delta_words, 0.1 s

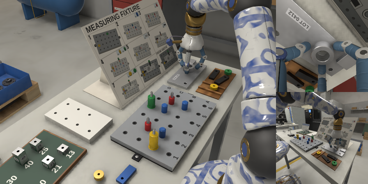R 204 562 928, -1 100 -1, 38 1 93, 51, tips 0 -34 146, 29 16 146, -29 17 146. Base. Camera 593, 0 60 80, 100 1 0

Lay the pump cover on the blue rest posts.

R up 1 close 7t500504500i496498500m503498500 B500500500
